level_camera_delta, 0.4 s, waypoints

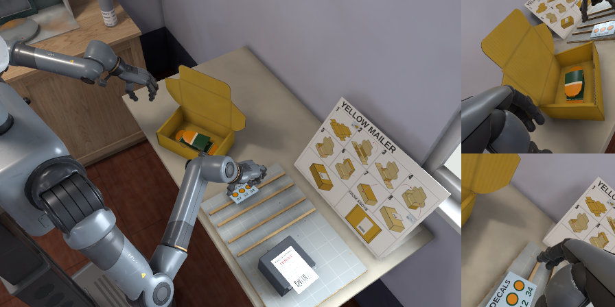R 46 1078 670, 1 100 1, 81 -1 58, 96, tips 17 -13 122, 29 107 123, 6 107 125, -13 41 66. L -308 1014 986, 1 100 1, -99 1 -17, 36, tips 16 -20 123, 26 -73 124, 6 -73 124, -15 -73 121. Base. Camera 2019, 0 81 59, 100 0 0

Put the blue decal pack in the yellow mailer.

R491560516501501499500i500500500m500500500r500500500 L500500500t500500500i500500500m500500500r500500500
